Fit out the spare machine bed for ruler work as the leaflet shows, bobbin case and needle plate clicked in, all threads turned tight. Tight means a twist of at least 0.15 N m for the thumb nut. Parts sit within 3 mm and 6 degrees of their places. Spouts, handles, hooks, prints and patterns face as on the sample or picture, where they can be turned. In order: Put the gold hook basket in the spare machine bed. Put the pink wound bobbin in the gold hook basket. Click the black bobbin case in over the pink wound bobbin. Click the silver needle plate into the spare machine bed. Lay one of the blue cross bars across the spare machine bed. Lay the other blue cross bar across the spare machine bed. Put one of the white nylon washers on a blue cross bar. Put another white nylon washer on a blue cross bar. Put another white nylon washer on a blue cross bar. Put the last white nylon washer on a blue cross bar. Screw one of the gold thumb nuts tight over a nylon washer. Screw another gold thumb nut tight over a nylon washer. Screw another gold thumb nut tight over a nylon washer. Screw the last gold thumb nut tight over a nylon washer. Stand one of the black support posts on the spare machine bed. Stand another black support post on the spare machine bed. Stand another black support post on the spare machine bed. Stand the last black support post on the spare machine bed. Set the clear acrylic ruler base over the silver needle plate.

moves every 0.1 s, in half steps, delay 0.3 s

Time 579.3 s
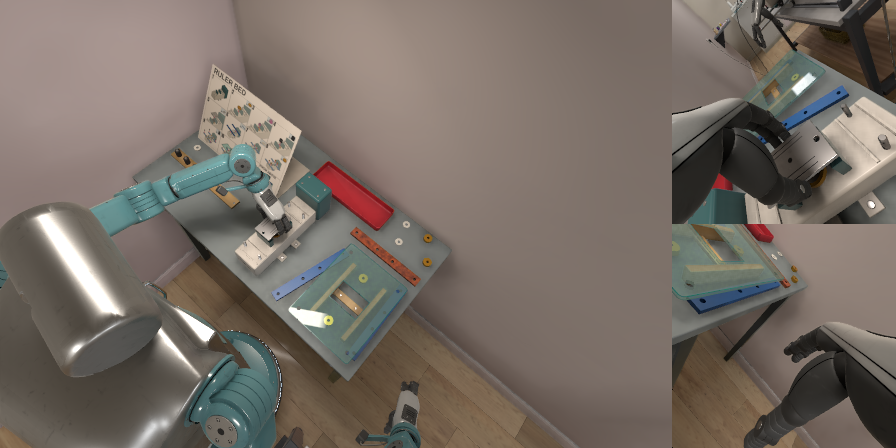C563 R560759249500600500549500587096t515488623i521606624m504606625e489715191 L473745370499600500425499566053t515487625i524419625m507419625e393710364

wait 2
L500502500499500501500
L501506501497502503500
L501510501
L500510500
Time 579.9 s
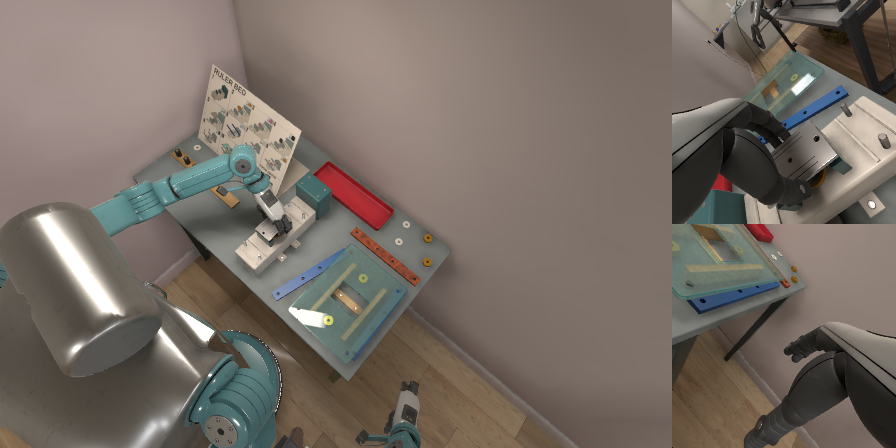C563 R560759249500600500549500587096t515488623i521606624m504606625e489715191 L473746370499600500425499566053t515487625i524419625m507419625e393710364

L499510499
L500510500
L500508500
hold
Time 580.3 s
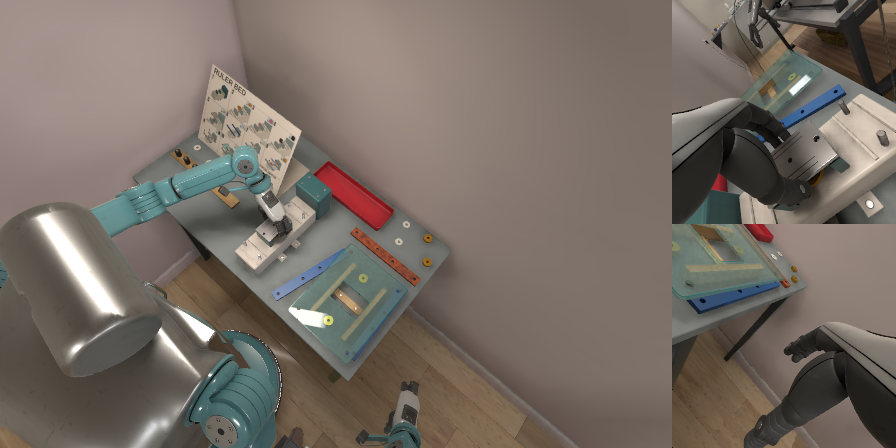C563 R560759249500600500549500587096t515488623i521606624m504606625e489715191 L473748370498600499425499566053t515487625i524419625m507419625e394710363

L500498500
hold
L500500500
hold
hold
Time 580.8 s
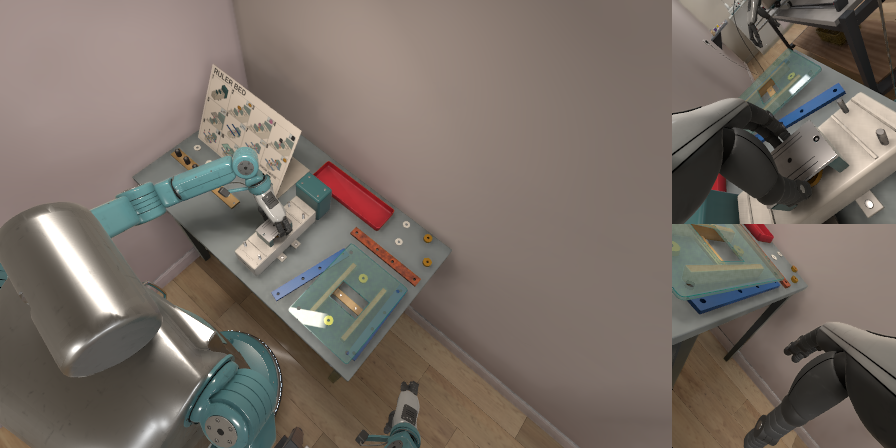C563 R560759249500600500549500587096t515488623i521606624m504606625e489715191 L473748370498600499425499566053t515487625i524419625m507419625e394710363

hold
Lt500491499i500504500m500504500
Lt500499500i500501500m500501500
Lt500501500i500499500m500499500
Lt500501500i500498500m500499500
Lt500502500i500498500m500498500
Lt500502500i500497500m500497500
Lt500505500i500496500m500495500
Lm500497500
Lt500503500
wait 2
